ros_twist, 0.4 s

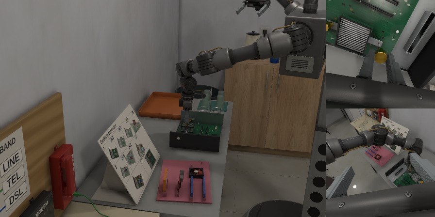R 332 25 668, 26 83 -50, 95 -30 -1, 110. L 574 190 110, -1 0 -100, -39 92 0, 23. Base. Camera -127 1975 893, 40 -85 -35, -90 -43 1

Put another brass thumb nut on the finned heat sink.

right_twist: {linear: {x: 0.000, y: 0.000, z: 0.000}, angular: {x: 0.00, y: 0.00, z: 0.00}}
right_gripper: {position: 0.110}
left_twist: {linear: {x: 0.005, y: -0.004, z: -0.048}, angular: {x: 0.00, y: -0.01, z: 0.07}}
left_gripper: {position: 0.000}
cmd_vel: {linear: {x: 0.000, y: 0.000}, angular: {z: 0.000}}
